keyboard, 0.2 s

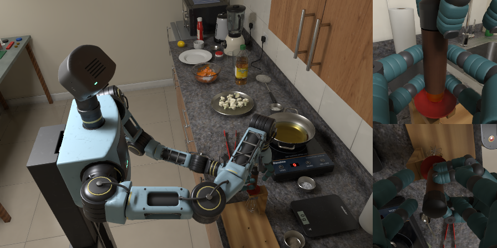R 200 807 711, 0 100 1, -100 0 10, 40, tips 19 -28 131, 19 28 131, -19 29 131, -19 -28 131. L 198 865 730, 90 0 -43, -43 0 -90, 17, tips 19 16 130, 19 -16 130, -19 -16 130, -19 17 130. Base. Camera 1082, -4 62 78, 100 6 0

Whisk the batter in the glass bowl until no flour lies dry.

R> d6 r1 w1 q19 x22 thumb 0 11 -3 index 0 -17 -5 middle 0 -18 -4 ring 0 17 -5 L> x15
